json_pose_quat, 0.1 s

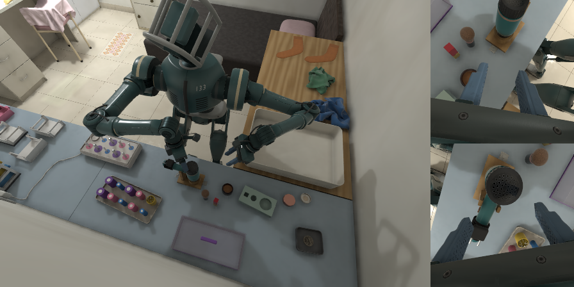R 374 32 226, 9 13 -99, 83 53 15, 86. L 327 227 229, 17 -57 -80, -95 -30 1, 40. Base. Camera 727 237 1005, -51 -9 -85, -20 98 1
{"right": {"position": [0.374, 0.032, 0.226], "rotation": [0.011, 0.477, 0.875, 0.079], "gripper": 0.086}, "left": {"position": [0.327, 0.227, 0.229], "rotation": [0.190, 0.765, -0.562, 0.251], "gripper": 0.040}, "base": [0.000, 0.000, 0.000]}

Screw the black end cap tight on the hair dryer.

{"right": {"position": [0.373, -0.001, 0.237], "rotation": [0.015, 0.458, 0.876, 0.154]}, "left": {"rotation": [0.189, 0.766, -0.561, 0.250]}}
